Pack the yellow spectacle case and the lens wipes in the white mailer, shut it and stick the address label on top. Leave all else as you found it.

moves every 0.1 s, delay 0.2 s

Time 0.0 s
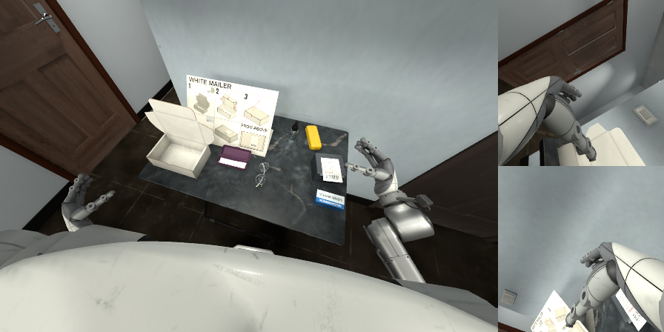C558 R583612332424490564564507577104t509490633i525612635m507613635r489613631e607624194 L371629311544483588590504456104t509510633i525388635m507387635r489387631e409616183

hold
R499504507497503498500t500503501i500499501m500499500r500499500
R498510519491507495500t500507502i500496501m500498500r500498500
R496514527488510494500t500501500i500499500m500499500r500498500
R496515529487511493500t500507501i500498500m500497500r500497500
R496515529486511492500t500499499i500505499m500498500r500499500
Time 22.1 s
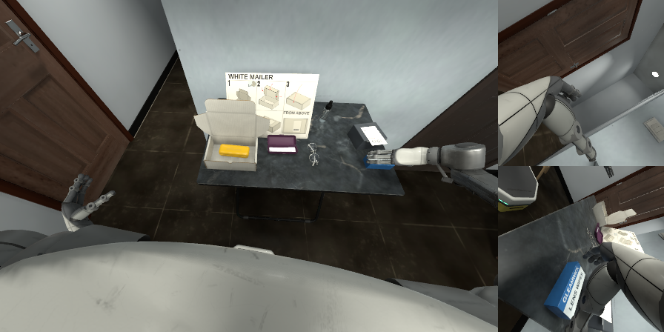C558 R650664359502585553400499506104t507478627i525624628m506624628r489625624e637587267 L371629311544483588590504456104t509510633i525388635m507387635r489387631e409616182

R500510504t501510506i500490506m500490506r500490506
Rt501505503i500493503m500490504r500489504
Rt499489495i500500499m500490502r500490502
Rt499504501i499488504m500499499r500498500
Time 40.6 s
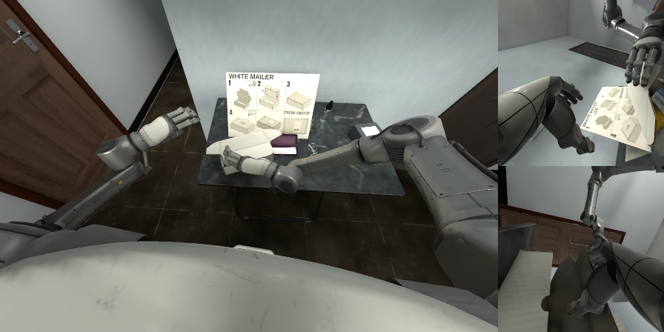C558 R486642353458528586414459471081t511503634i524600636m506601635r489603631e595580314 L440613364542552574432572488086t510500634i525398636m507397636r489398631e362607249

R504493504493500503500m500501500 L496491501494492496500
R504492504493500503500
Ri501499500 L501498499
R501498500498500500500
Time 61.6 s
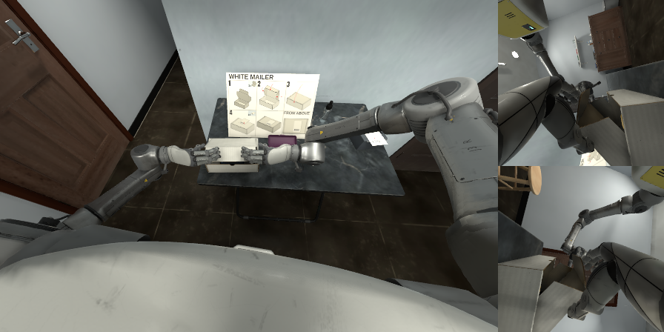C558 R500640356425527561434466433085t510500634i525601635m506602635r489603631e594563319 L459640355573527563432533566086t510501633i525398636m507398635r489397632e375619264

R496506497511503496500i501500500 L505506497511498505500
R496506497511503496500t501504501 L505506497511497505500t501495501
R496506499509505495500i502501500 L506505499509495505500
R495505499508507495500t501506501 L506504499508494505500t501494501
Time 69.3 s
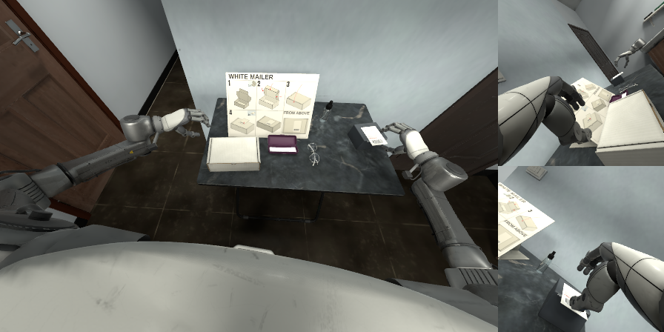C558 R646642366488571570488429570055t513515634i525586635m506587635r489588631e624617235 L448633377558577527431564468049t513482634i525417635m506417635r489415632e361593284

R502500497
hold
R499498500
hold
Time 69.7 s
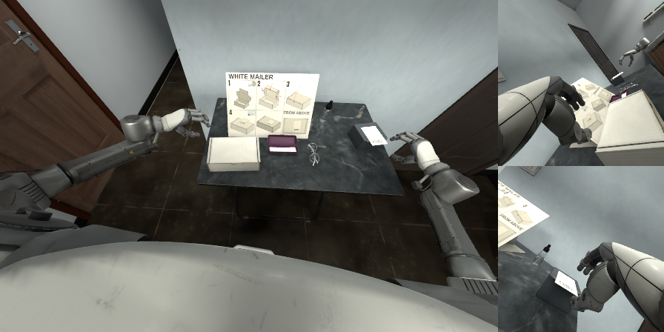C558 R651644362490571570490429570055t513515634i525586635m506587635r489588631e624618234 L448632377558577527431564468049t513482634i525417635m506417635r489415632e361593284

hold
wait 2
R498498499
hold
R499499499
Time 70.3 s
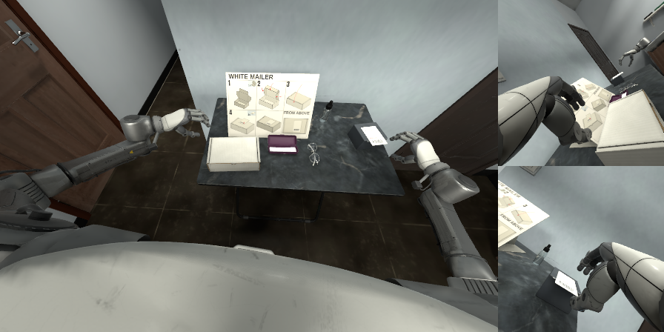C558 R650644362490571570490429570055t513515634i525586635m506587635r489588631e624618234 L448632377558577527431564468049t513482634i525417635m506417635r489415632e361593284

hold
R500500500t500501500i500499500m500498500r500499500
R500503504t501505500i500495500m500495500r500495500
R499507508m500495500
R498510510t501504500i500495500m500495500r500495500
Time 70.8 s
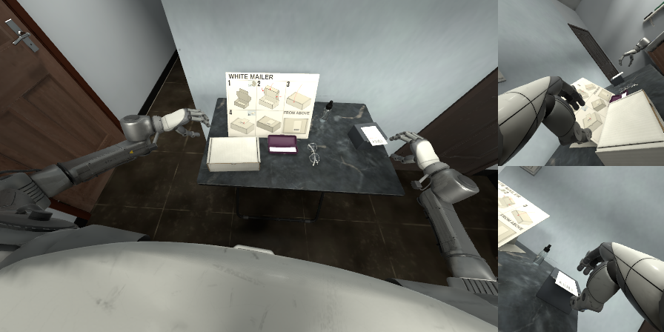C558 R650645363490571570490429570052t513517634i525584635m506585636r489586631e624618235 L448632377558577527431564468049t513482634i525417635m506417635r489415632e361593284

R498510510t501504500i500495500m500495500r499495500
R498510509i500495500m501495500r499495500
R498510510t501503500i500495500m501495500r500495500
R498511511500501499500t501504500i500495500m500495500r500495500
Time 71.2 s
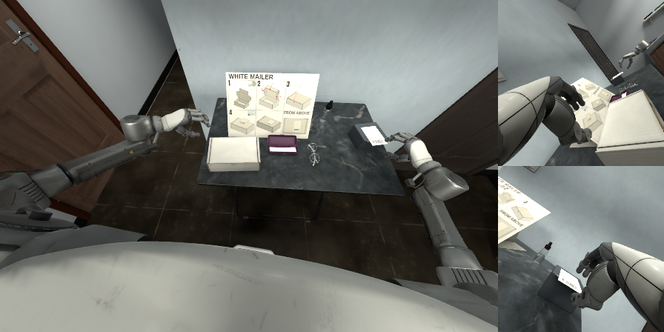C558 R650649367490571570490429570040t514522634i525578635m506578635r488579631e621620241 L448632377558577527431564468049t513482634i525417635m506417635r489415632e361593284

R498511513t501505500i500495500m500495500r500495500
R497510514i500495500m500495500r500495500
R498506516t501504500r500496500
R498503515t501504500
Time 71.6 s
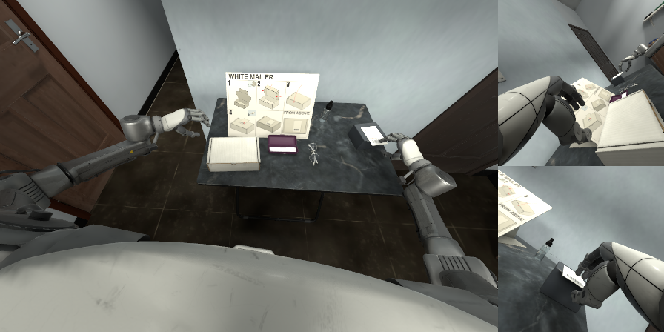C558 R649654373491571570490429570028t515527634i525571635m507572636r488573631e618621248 L448632377558577527431564468049t513482634i525417635m506417635r489415632e361593284

R498501513
R498500508t500503499i500498499m500498499
Rt500499500i499500500m500499500
R500499499t499500500i500499500
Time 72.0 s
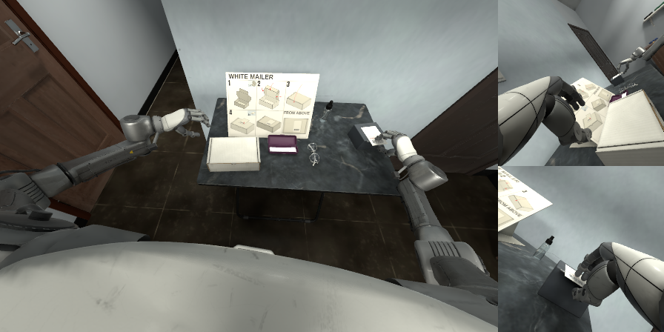C558 R648656379491571570490429570022t515531634i525569635m507570635r488571631e616620255 L448632377558577527431564468049t513482634i525417635m506417635r489415632e361593284

Rt500504500i500498500m500499500r500497500
Rt500501500i500498500m500498500
Ri500501500m500499500
Rt500503500i500499500m500499500
R500498499t500499500i500500501
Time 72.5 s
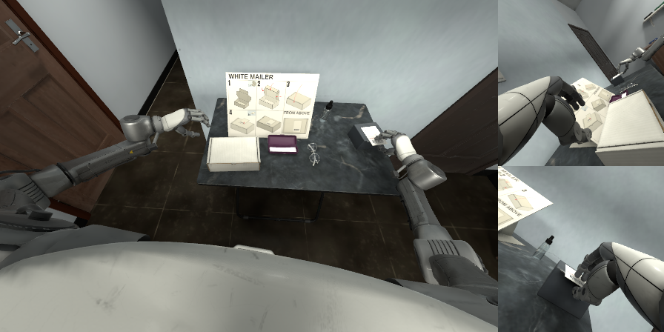C558 R648656379491571570490429570019t516532634i525567635m507568635r489568631e616620255 L448632377558577527431564468049t513482634i525417635m506417635r489415632e361593284

Rt500499500i500501500
Rt500503499i500498499m500498499r500497500
Rt500500501i500498500m500499500r500499500
R499498499t500503500i500496500m500496500r500496500
R499496499t500503501i500496501m500496501r500496500
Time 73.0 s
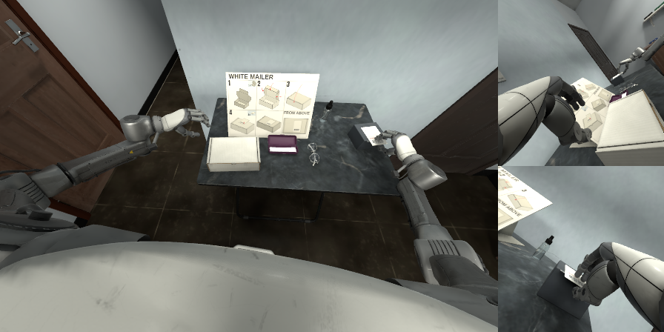C558 R648655379491571570490429570016t516534634i525566635m507566635r489566631e616620255 L448632377558577527431564468049t513482634i525417635m506417635r489415632e361593284

R500496499t501504500i500495500m500495500r500495500
R500496499t501504500i500495500m500495500r500495500
Rt501505500i500494500m500495500r500495500
R500498499i500494500m500495500r500495500
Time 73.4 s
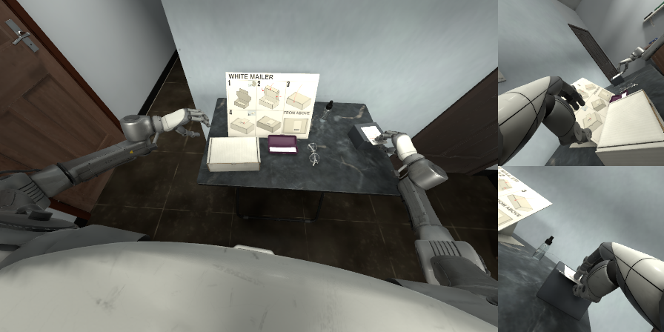C558 R648654379491571570490429570007t516537634i525561636m507561635r489560631e617620254 L448632377558577527431564468049t513482634i525417635m506417635r489415632e361593284

Rt500501499i500498499m500499499r500495500
Rt500505498i499497498m500498498r500496500
Rt501509497i499495497m499497498
R500498499t501510497i499494498r500498499
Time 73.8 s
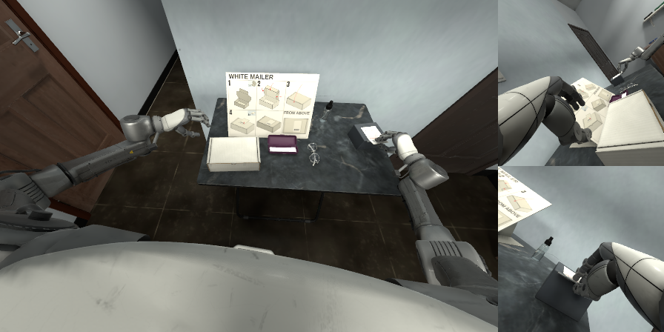C558 R648654379491571570490429570004t517539634i525558636m507559635r489555632e617620254 L448632377558577527431564468049t513482634i525417635m506417635r489415632e361593284

R500491499t500508498i499496499r500497499
R499483499t500505498
R499477498t499503499
R500474497t499502499
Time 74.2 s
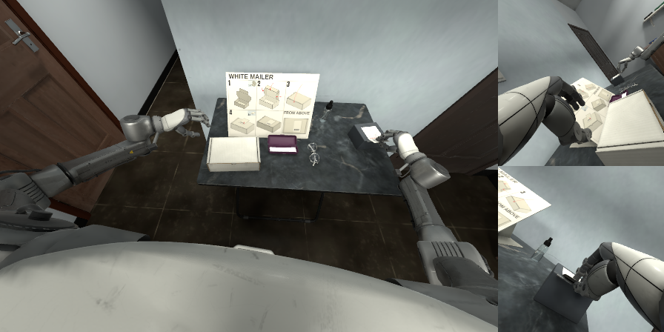C558 R648651379491571570490429570000t517543633i524557635m506557635r488553631e618619252 L448633377558577527431564468049t513482634i525417635m506417635r489415632e361593284

R501471496t499501500
R500467496t499501500i500498499
R499464494t499501500
R499463492t499502500i500499500
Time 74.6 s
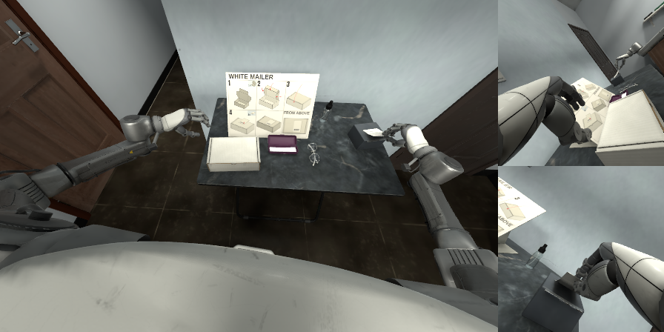C558 R648639378491571570490430570000t517542633i524556635m506557635r488552631e625614248 L448632377558577527431564468049t513482634i525417635m506417635r489415632e361593284

R490466492t498503499
R477471493t498503499
R462482494t498503499i500498499
R451493496t498503499
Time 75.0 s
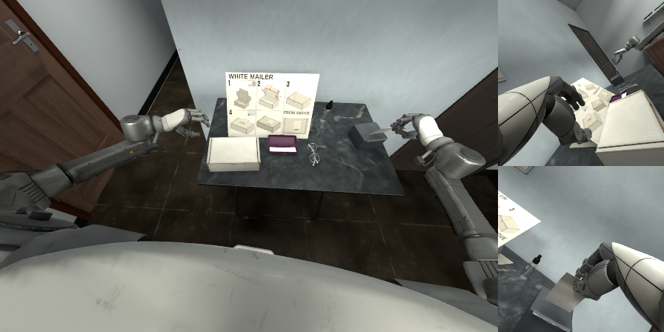C558 R644625375491571570490430570000t517542634i524556635m506557635r488552631e632607240 L448632377558577527431564468049t513482634i525417635m506417635r489415632e361593284

R446499497t498503499
R445500498t498503499
R444500497t498503499
R445500497500500501500t498503499
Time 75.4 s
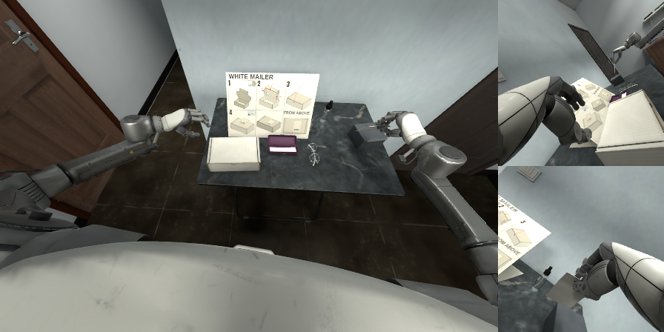C558 R622624374491571570490430570000t517542634i525556635m506557635r488552631e633607236 L448632377558577527431564468049t513482634i525417635m506417635r489415632e361593284

R445500497t497503499e505491511
R445499498t497503499e505489516
R446499498501500500500t497503499e502492520
R445500497t497503499e498498523
